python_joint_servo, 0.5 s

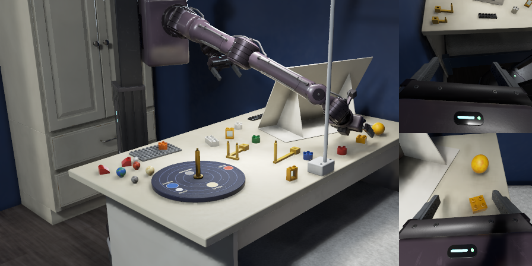R joints 56 61 -89 30 -10 56 -114, 594 -595 36, 70 43 -57, 52 -86 -1, 110. L joints 26 83 -51 121 -31 21 -132, 408 165 112, 21 -79 -57, -97 -26 0, 110. Torso joints 679. Base. Camera -457 -2049 604, 29 91 -31, 95 -31 -3
right.servo_j([0.985, 1.073, -1.562, 0.524, -0.168, 0.984, -1.997])
right.gripper.move(0.110)
left.servo_j([0.460, 1.456, -0.893, 2.108, -0.546, 0.366, -2.300])
left.gripper.move(0.110)
torso.move(0.679)
base.move(0.000, 0.000, 0.000)

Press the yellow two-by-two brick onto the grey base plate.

right.servo_j([0.957, 1.021, -1.554, 0.445, -0.144, 1.011, -1.993])
